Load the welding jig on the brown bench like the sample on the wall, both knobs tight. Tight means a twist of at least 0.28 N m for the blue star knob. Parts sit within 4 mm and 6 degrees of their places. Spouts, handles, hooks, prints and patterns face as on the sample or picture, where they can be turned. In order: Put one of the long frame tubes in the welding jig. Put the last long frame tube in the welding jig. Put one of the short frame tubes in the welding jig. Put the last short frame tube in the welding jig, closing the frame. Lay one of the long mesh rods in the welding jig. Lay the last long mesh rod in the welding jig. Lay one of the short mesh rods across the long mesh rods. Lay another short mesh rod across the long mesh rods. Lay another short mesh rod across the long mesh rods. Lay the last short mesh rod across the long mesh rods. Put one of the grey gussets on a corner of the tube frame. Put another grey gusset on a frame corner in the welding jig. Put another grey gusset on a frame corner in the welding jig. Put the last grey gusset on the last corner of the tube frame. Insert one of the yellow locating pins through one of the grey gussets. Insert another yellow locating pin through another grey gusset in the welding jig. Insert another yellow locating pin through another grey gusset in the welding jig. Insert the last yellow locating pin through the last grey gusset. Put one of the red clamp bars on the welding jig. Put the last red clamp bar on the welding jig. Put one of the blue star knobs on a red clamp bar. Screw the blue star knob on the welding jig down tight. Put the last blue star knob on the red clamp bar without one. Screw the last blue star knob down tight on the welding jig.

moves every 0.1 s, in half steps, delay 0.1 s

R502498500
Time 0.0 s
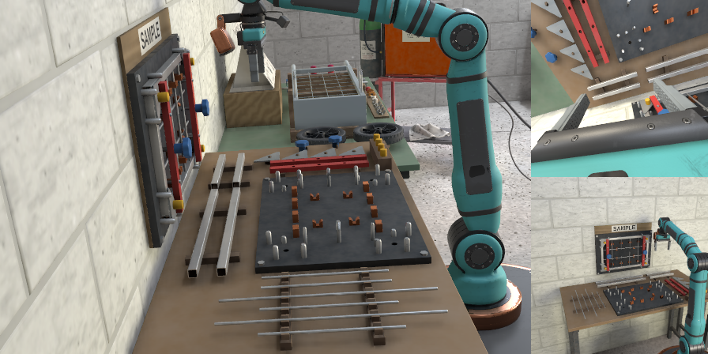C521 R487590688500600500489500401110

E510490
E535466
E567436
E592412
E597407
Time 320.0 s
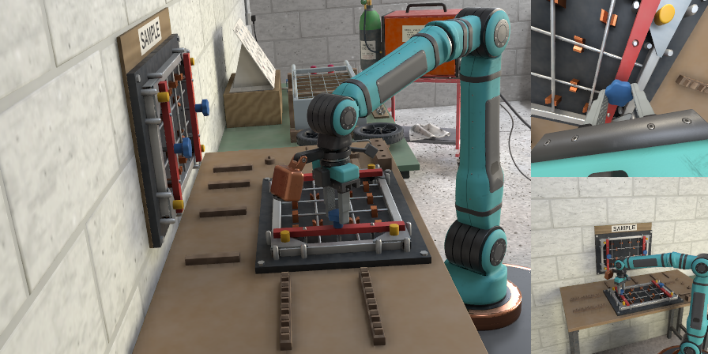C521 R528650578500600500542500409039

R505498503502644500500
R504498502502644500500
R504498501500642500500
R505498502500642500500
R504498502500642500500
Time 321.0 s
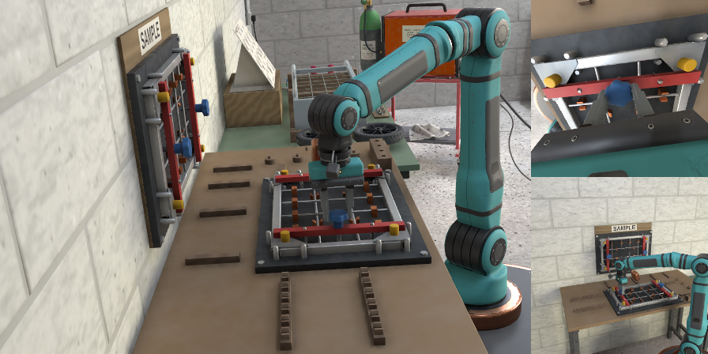C521 R529650579500600501400500501039

R502498502500596500500
R503498501500552500500
hold
hold
hold
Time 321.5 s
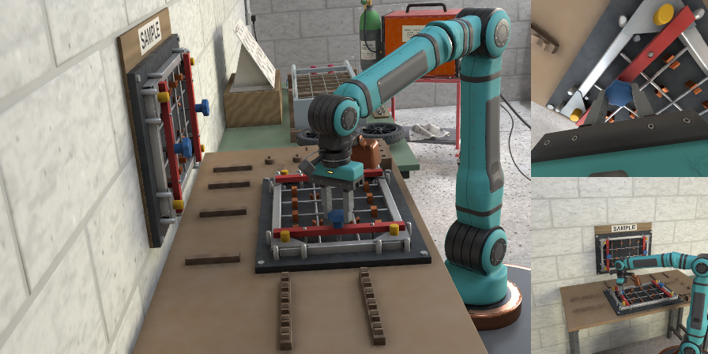C521 R529650579500600501420500560039

hold
R501498502500500500514
hold
hold
hold
hold
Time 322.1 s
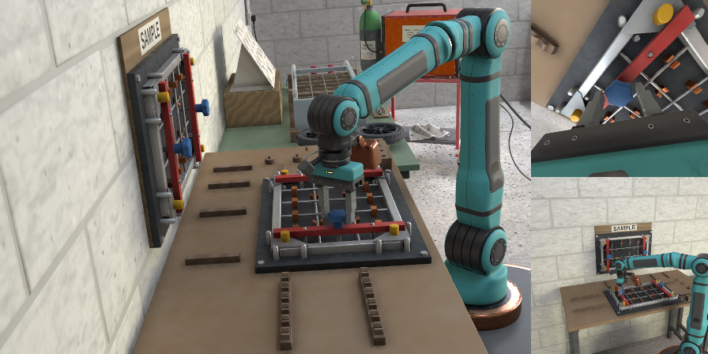C521 R529650579500600501420500560053

hold
R501496502500462500500
R501496502500424500500
R503498500500390500500
R503498501500380500500
R503498501500378500500
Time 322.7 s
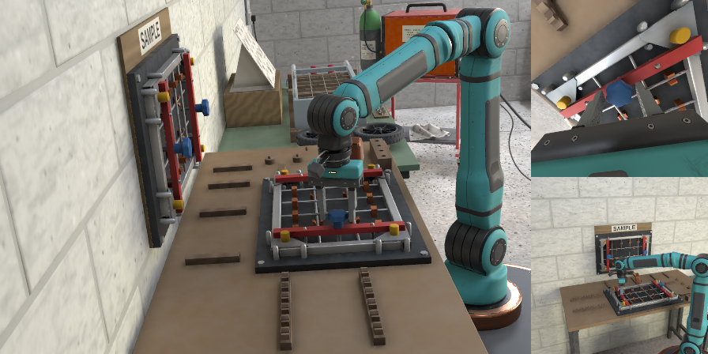C521 R529650579500600501403500523053

R502496502500378500500
R502496502500378500500
R502498500500378500500
R502498501500378500500
R502498501500378500500
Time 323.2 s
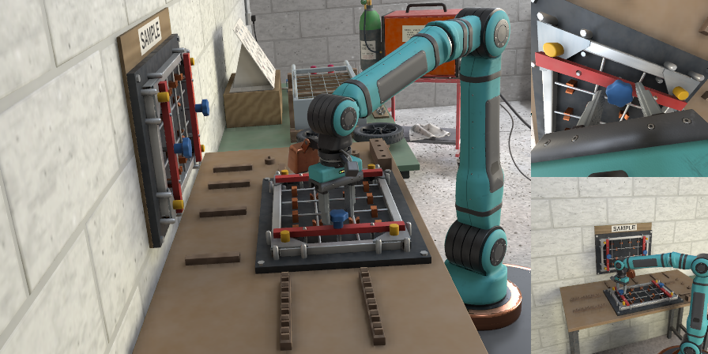C521 R529650579500600501420501440053

R501496501500378500500
R503496500498384501500
R503496501498416501500
R503498501
hold
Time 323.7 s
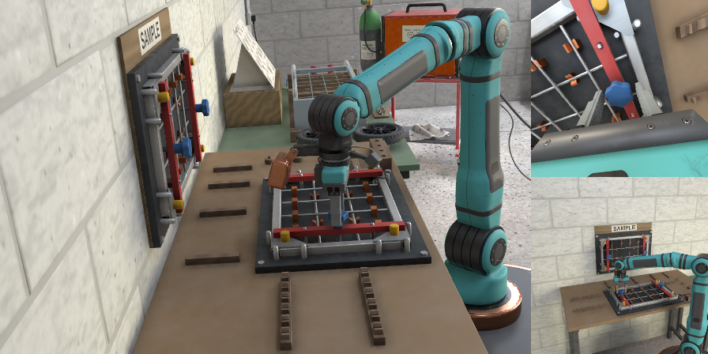C521 R529650579500600501485501401053

R502498502500498500500
hold
hold
R502498502500500500460
R502498502500500500460
R502498502500500500460
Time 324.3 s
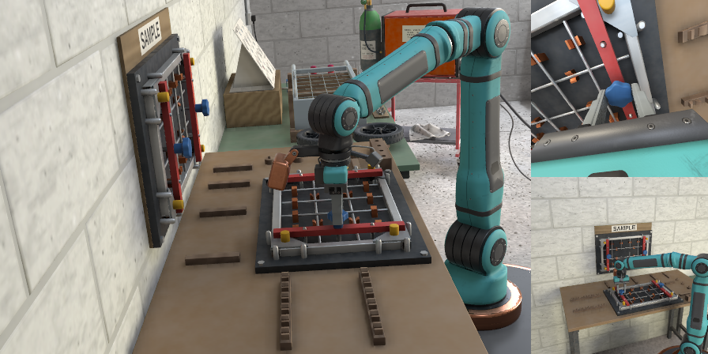C521 R529650579500600501488501401040

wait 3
R502498502500538500500
R502498502500574500500
R500498502500606500500
R501498502498614501500
R501498502499616503500
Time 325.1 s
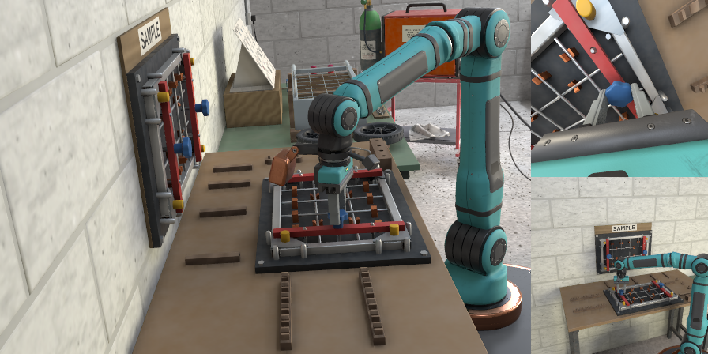C521 R529650579500600501457501410039

R502498503500618503500
R501498504500618503500
R502498504499612502500
R503498504499582502500
hold
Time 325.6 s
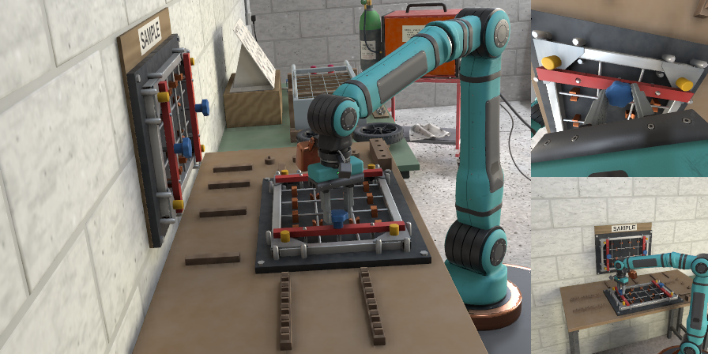C521 R529650578500600501405500470039

hold
hold
hold
R502498502500504500530
hold
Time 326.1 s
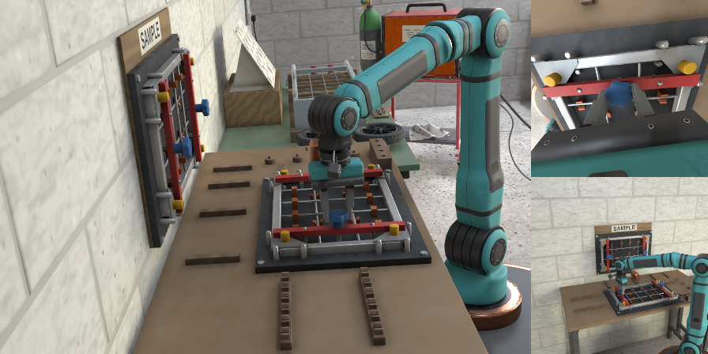C521 R529650579500600500401500488039

hold
hold
hold
hold
R502482502
R502466502
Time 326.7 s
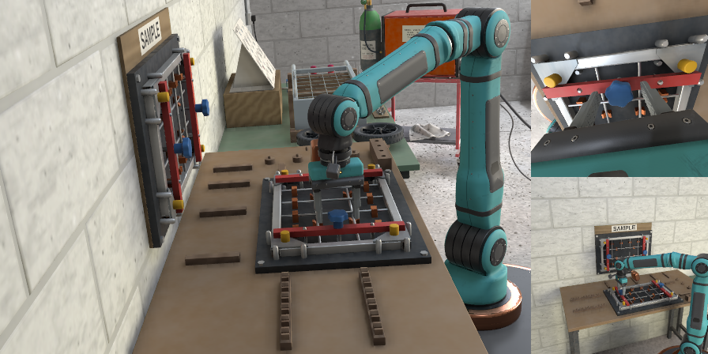C521 R529650579500600500401500490069

R504436500
R504412496
R510390485
R513380473
R516378457
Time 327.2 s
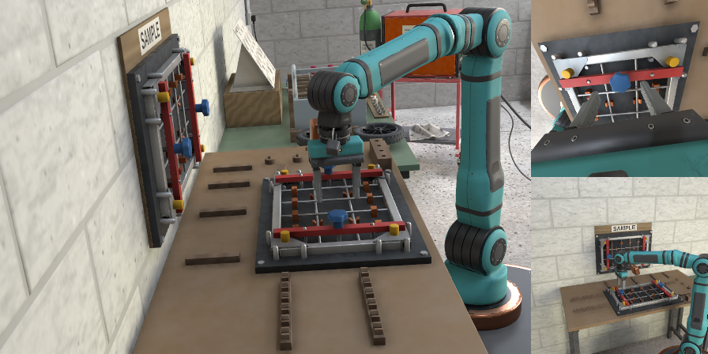C521 R529635577500600500401500490069

R519380448
R522384440
R527386436
R526392438
R524400442
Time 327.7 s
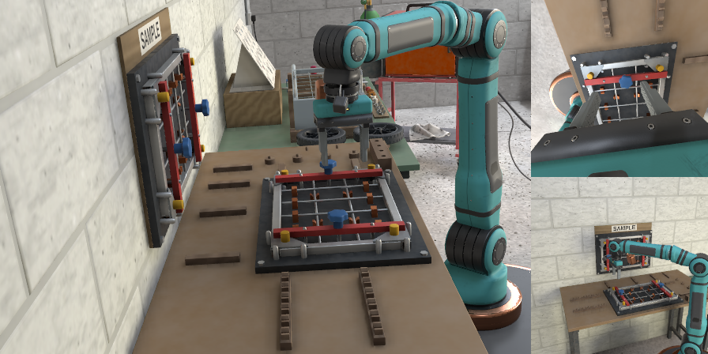C521 R533611566500600501401500490069

R519418452
R516436463
R510460477
R507474489
R504488496
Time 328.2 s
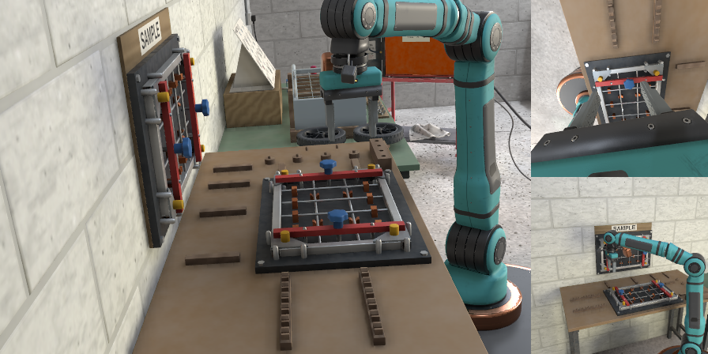C521 R536597557500600501401500490069

hold
hold
hold
hold
hold
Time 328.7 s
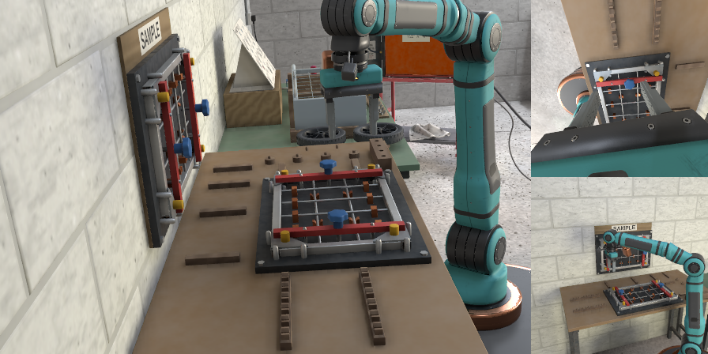C521 R536596557500600500401500490069

hold
hold
hold
hold
hold
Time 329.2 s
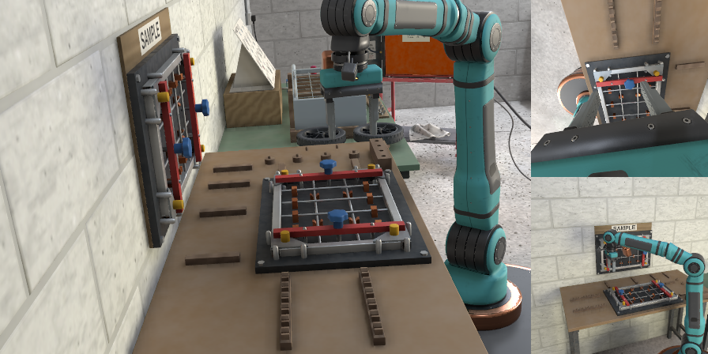C521 R536596557500600500401500490069

done
